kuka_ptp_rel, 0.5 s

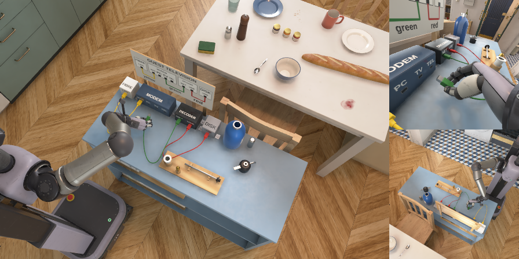R joints 117 37 36 114 51 79 8, 534 -224 59, 62 1 -79, 2 -100 0, 11, tips 13 27 104, 20 51 105, 5 52 105, -8 36 47. Torso joints 725. Base. Camera 56 -713 1352, 38 19 -91, 46 -89 1

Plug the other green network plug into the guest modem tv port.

PTP_REL {A1 -0.20, A2 -0.52, A3 0.21, A4 -0.61, A5 0.68, A6 0.20, A7 -0.29}
GRIP(0.0)
